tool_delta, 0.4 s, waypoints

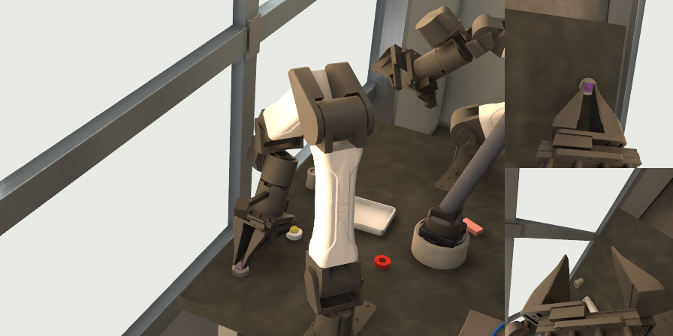R 316 784 1610, -64 68 36, 76 56 33, 75. L 12 930 1141, -24 91 -34, -82 0 57, 15. Camera 955, 2 54 84, 100 -3 0

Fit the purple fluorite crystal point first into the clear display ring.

L500500500500500500525
